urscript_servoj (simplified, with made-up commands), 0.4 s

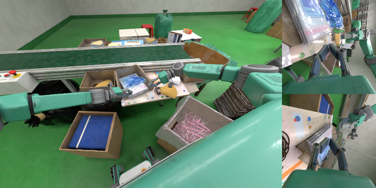R joints 54 62 103 87 -36 -50 3, 520 -297 755, 15 87 -46, 17 43 88, 3. L joints 82 9 62 80 35 -7 138, 521 -148 749, 15 -88 -44, 7 -44 90, 3. Torso joints 234. Base. Head -25 50. Camera 113 -36 1233, 58 -27 -77, -42 -91 0
right: servoj([0.9498, 1.0762, 1.8057, 1.5147, -0.6336, -0.8742, 0.0493])
right: rq_move(249)
left: servoj([1.4265, 0.1502, 1.0773, 1.3976, 0.6085, -0.1146, 2.4156])
left: rq_move(249)
set_torso([0.234])
set_base([0.000, 0.000, 0.0000])
set_head([-0.4362, 0.8715])

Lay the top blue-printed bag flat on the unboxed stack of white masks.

right: servoj([0.9217, 1.0765, 1.7948, 1.5093, -0.6236, -0.8540, 0.0159])
right: rq_move(255)
left: servoj([1.3886, 0.1546, 1.0936, 1.4009, 0.5994, -0.0909, 2.3918])
left: rq_move(255)
